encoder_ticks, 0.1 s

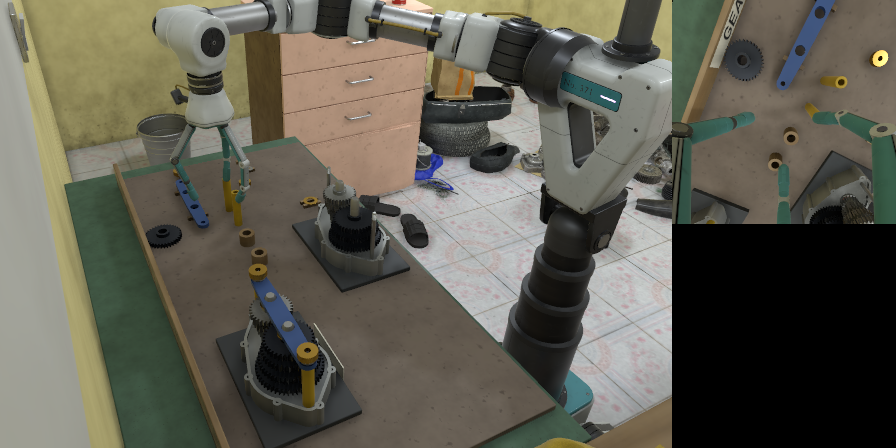R joints 105 54 -97 71 -84 94 23, 616 -360 980, -1 1 -100, -100 10 1, 84, tips 0 -49 199, 41 24 199, -42 24 199. Torso joints 315. Base. Camera 912 560 1563, -42 -70 -57, -86 51 1
3237,2663,946,2861,1088,3120,2309,84,0,-49,199,41,24,199,-42,24,199,315,0,0,2048

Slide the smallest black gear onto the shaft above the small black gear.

3205,2589,946,2673,1078,3097,2182,84,0,-49,199,42,24,199,-42,24,199,315,0,0,2048
